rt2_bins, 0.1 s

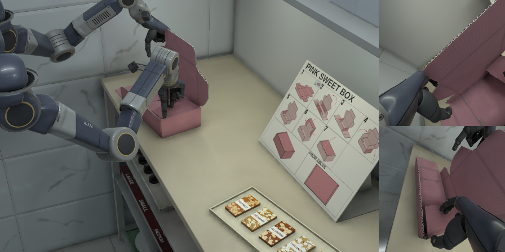R 556 72 90, -6 -10 -99, 51 85 -11, 62, tips 15 8 124, 23 86 125, 7 85 125, -10 41 66, -21 39 59. L 610 291 187, -8 0 -100, -100 -4 8, 52, tips 15 -13 124, 23 -80 126, 6 -81 125, -10 -40 66, -22 -39 60. Base. Camera 45 -1352 984, 32 78 -54, 92 -38 0

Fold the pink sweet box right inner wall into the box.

0 130 128 128 129 128 141 105 128 128 128 128 129 128 128 129 128 128 128 128 128 128 128 128 128 128 128 128 128 117 128 128 128 128 128 128 128 128 128 128 128 128 128 128 128 128 128 128
